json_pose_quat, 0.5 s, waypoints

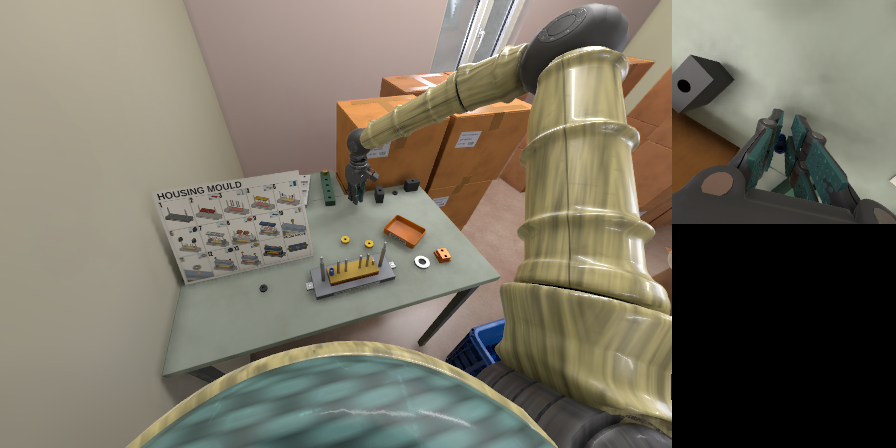R 799 -255 48, 0 0 -100, -39 92 0, 14. Base. Head -13 46. Camera 129 -19 624, 68 -16 -72, -23 -97 0
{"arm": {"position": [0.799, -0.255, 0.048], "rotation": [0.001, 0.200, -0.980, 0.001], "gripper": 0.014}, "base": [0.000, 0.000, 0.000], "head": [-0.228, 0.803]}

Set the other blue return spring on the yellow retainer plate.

{"arm": {"position": [0.630, -0.251, 0.132], "rotation": [0.001, 0.484, -0.875, 0.001], "gripper": 0.008}}
